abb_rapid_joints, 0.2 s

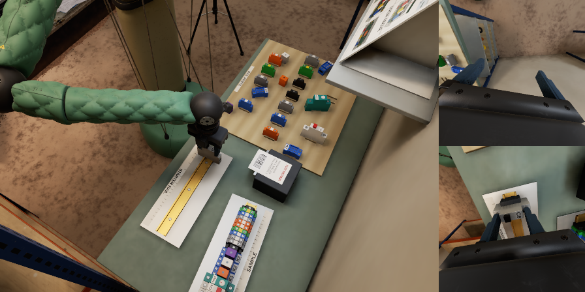R joints 54 57 -72 110 -113 84 -58, 682 -315 78, 0 0 -100, 94 33 0, 51. L joints 6 106 -25 128 91 -65 34, 498 548 254, 0 0 -100, 0 100 0, 110. Torso joints 867. Base. Camera 1075 -625 953, -37 34 -86, 67 74 0
T_ROB_R: MoveAbsJ [53.7,57.3,-72.0,110.2,-112.8,84.1,-58.2], vmax, fine, tool0;
T_ROB_R: g_MoveTo 51.1;
T_ROB_L: MoveAbsJ [5.7,105.7,-24.8,128.0,91.2,-65.4,33.8], vmax, fine, tool0;
T_ROB_L: g_MoveTo 110.0;
Set_torso [867.0];
Set_base [0.0,0.0,0.0];

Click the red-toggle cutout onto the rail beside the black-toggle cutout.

T_ROB_R: MoveAbsJ [55.9,57.3,-70.8,111.7,-110.7,87.1,-57.4], vmax, fine, tool0;
T_ROB_L: MoveAbsJ [5.7,105.8,-24.9,128.1,91.2,-65.3,33.8], vmax, fine, tool0;
